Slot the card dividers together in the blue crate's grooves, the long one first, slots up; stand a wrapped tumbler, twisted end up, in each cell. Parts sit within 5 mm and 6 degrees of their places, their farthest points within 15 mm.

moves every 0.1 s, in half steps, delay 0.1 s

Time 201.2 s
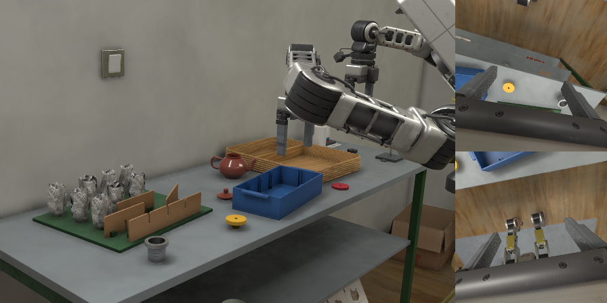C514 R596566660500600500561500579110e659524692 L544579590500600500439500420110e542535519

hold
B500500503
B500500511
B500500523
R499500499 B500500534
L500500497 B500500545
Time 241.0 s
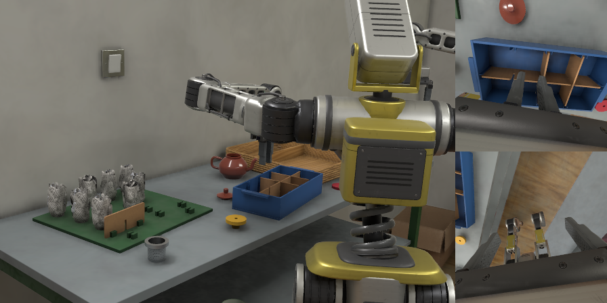C514 R627566661500600500600500492110e688525625 L532616692500600501565500576022e486555641

L418498437499538501500
L420500439500536500500
L420500439500536500500
L420500439499538501500
L420500439499538501500
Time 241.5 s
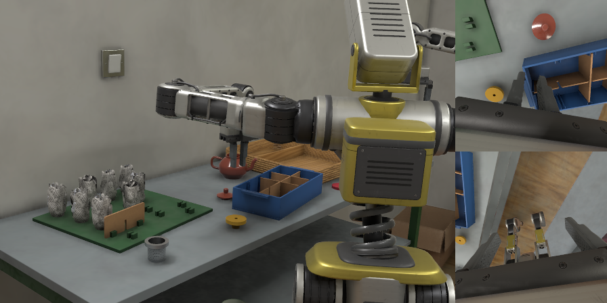C514 R627566661500600500600500492110e688525625 L510615675500600501587500549022e469557620

L420500439500538500500
L418500437499538499500
L418500437497538500500
L420500439499538501500
L420498439499538501500
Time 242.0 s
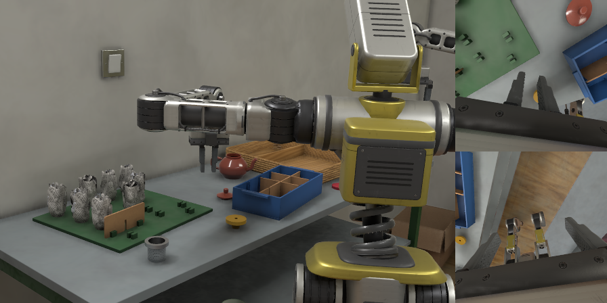C514 R627566661500600500600500492110e688525625 L489615659500600501599500516022e460560595

L420498439499538501500e502518414
L418500440500538500500e506522421
L420500439500538500500
L418500437500538500500
L420500439499538501500
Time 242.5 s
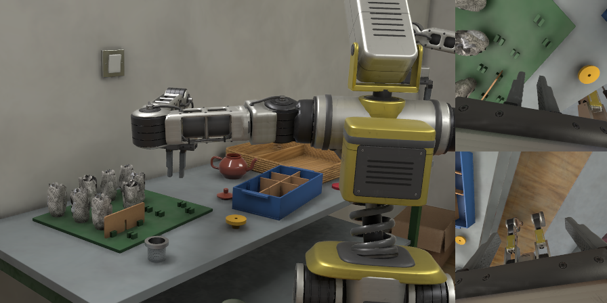C514 R627566661500600500600500492110e689524625 L467615642500600501598500481022e461564572

L420502439499538501500
L420504439500538500500e516508453
L423508441500536500500e516512459
L438514454500530500500
L456518467499522501500
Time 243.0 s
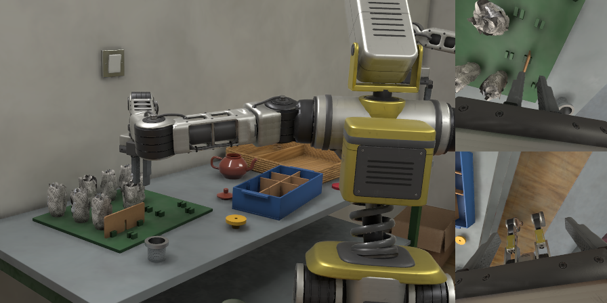C514 R627566661500600500600500492110e689524625 L445616626501600501586500450022e465567557

L478512483
hold
hold
hold
hold
L500518500
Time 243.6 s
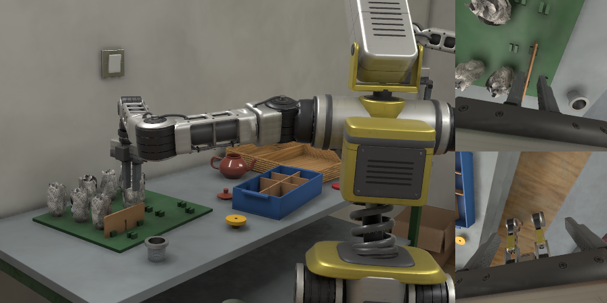C514 R627566661500600500600500492110e689524625 L441618623500600500583500444022e466567555

L500538500
L500550500
L499552501e501510499
L499548501
L500542500
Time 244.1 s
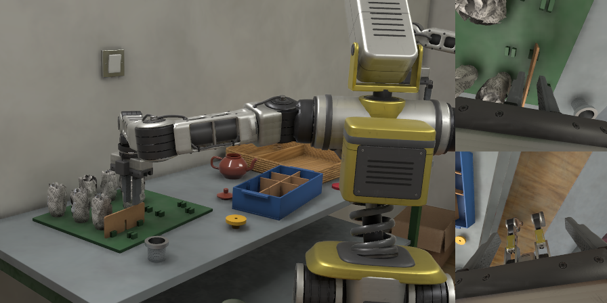C514 R627566661500600500600500492110e689524625 L441629623500600500583500444022e466567555

L501538499
L500534500
L499520501
L500506500
hold
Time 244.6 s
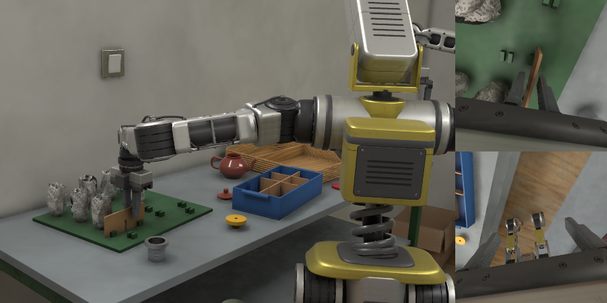C514 R627566661500600500600500492110e689524625 L441637623500600500583500444022e465568557

L500500500500500500478
hold
hold
hold
hold
hold
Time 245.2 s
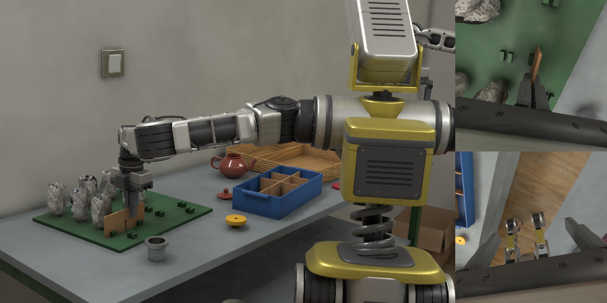C514 R627566661500600500600500492110e688524625 L441637623500600500583500444003e465568557

L500476500e503504494
L501448501500502500500e504502490
L516424507500508500500e503496492
L534416517500514500500e499494501
L558426530500524500500
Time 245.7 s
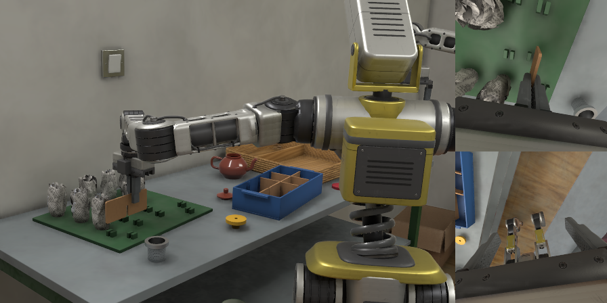C514 R627566661500600500600500492110e688524625 L443625624500600500580500441003e466568555

L575446542500532500500
L585466546499536499500
L587480546499538499500
L587490546500538500500e486498542
L587496546501538499500
